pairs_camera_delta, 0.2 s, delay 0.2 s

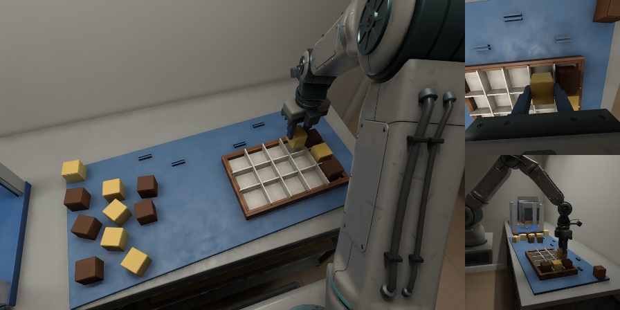R 186 -64 762, -1 57 82, 94 -28 20, 38. Base. Camera 696, 1 -57 -82

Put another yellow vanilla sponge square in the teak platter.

position x=+0 y=+23 z=+33 rotation rx=+0.1 ry=+0.0 rz=+0.0 grip=+15 | base forward=+0 left=+0 turn_left=+0.0
